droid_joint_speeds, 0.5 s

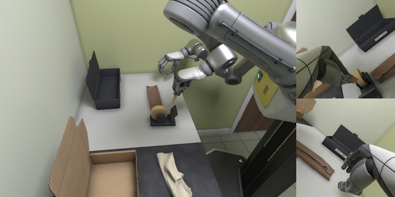R joints 4 28 -4 134 38 -67 -1, 564 -252 893, 37 21 -91, 78 45 42, 32, tips 15 27 134, 25 75 135, 6 75 136, -12 75 132. L joints 115 32 -100 132 -115 94 -37, 453 57 990, 20 7 -98, -93 -30 -21, 0, tips 17 -44 135, 18 -57 136, 7 -48 68, -11 -46 60. Torso joints 691. Base. Camera 420 674 1464, 20 -74 -65, -96 -27 1

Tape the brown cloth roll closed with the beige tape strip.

[0.00, 0.00, 0.00, 0.00, 0.00, 0.00, 0.00, 0.69, 0.000, 0.000, 0.000, 0.000, 0.000, 0.000, 0.000, 0.000, 0.000, 0.000, 0.000, 0.000, -0.03, -0.20, -0.03, -0.34, -0.06, 0.02, -0.09, 1.00, 0.000, 0.000, 0.000, 0.000, 0.000, 0.000, 0.000, 0.000, 0.000, 0.000, 0.000, 0.000, 0.000, 0.000, 0.000, 0.000]
